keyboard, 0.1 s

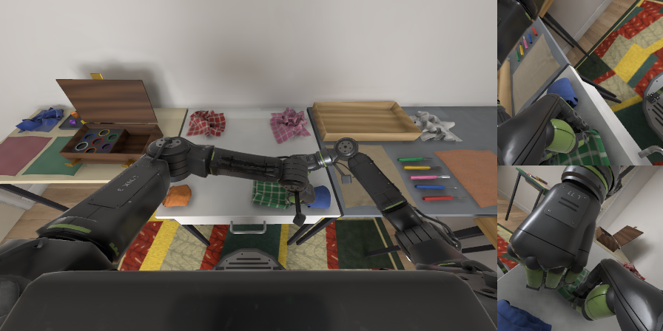R 151 557 316, -29 95 -6, -96 -29 2, 0, tips 15 36 125, 20 50 125, 4 51 125, -12 47 122, -27 50 110. L 149 554 229, -29 94 15, -96 -29 -4, 0, tips 15 -36 125, 21 -50 125, 3 -50 126, -13 -48 122, -28 -49 109. Base. Head 0 55. Camera 1362, 0 82 57, 100 0 0

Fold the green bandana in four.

R> d1 w1 l2 z10 thumb 0 -12 2 index -1 11 1 middle 0 4 0 ring -1 10 0 little 0 9 0 L> d2 e1 l2 z14 thumb -1 9 1 index 0 -6 0 middle 0 -7 1 ring -1 -10 0 little 0 -11 0
